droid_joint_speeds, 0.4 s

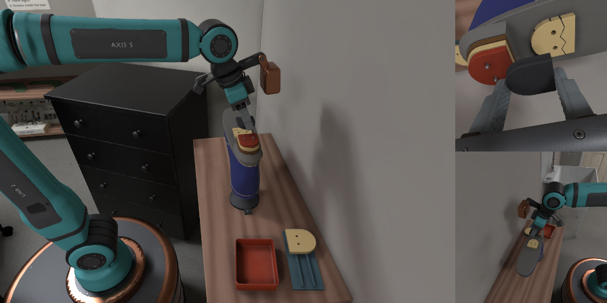R joints -7 -18 113 -3 64 9, 552 48 286, 36 0 -93, 3 100 1, 50. Camera 389 -580 672, 14 78 -61, 98 -17 0

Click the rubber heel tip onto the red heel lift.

[0.14, -0.01, 0.04, 0.05, -0.03, -0.15, 0.64]
